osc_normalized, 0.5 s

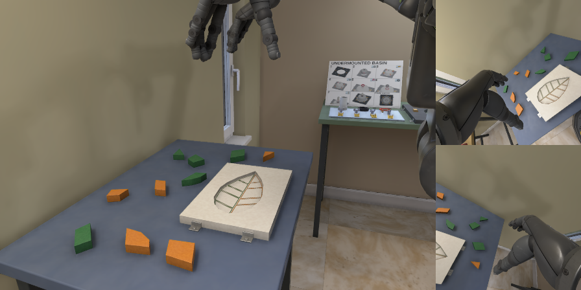R 435 -17 1178, 0 0 -100, 100 0 0, 96, tips 15 -12 123, 21 106 124, 4 106 125, -13 107 122, -28 104 102. L 306 312 1182, 0 0 -100, -100 0 0, 96, tips 15 12 123, 21 -106 124, 4 -101 125, -13 -105 122, -28 -104 102. Camera 84 748 1201, 49 -81 -33, -86 -51 -3

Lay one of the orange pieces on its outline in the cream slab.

[0.000, 0.000, 0.000, 0.000, 0.000, 0.000, -1.00, 0.000, 0.000, 0.000, 0.000, 0.000, 0.000, 0.000, 0.000, 0.000, 0.000, 0.000, 0.000, 0.000, 0.000, 0.000, 0.000, 0.000, 0.000, 0.000, 0.000, 0.000, -0.50, 0.000, 0.000, 0.000, -0.023, 0.000, 0.000, 0.015, 0.253, -0.271, 0.014, 0.334, -0.322, 0.042, 0.376, -0.262]
